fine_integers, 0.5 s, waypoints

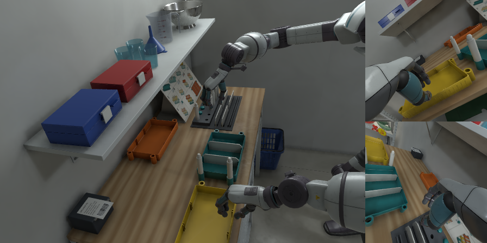R 750 -244 169, 1 0 -100, 94 34 1, 34, tips 21 31 153, 34 85 154, 9 85 154. L 774 357 90, 32 -11 -94, -89 32 -34, 20, tips 21 -38 153, 34 -78 155, 9 -79 155. Base. Camera 870 963 883, 4 -83 -55, -99 3 -12
75009,-24419,16865,17943,25710,110,3377,2150,3087,15261,3390,8490,15433,874,8518,15413,77410,35710,8956,-16776,23775,-4124,1967,2148,-3826,15290,3373,-7810,15468,904,-7855,15459,0,0,0

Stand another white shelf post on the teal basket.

75320,-41458,15567,18060,25692,-130,3390,2169,3058,15244,3360,8551,15431,946,8525,15392,77380,35720,8916,-16783,23779,-4112,1997,2112,-3819,15321,3382,-7845,15415,903,-7849,15463,19,5,-1
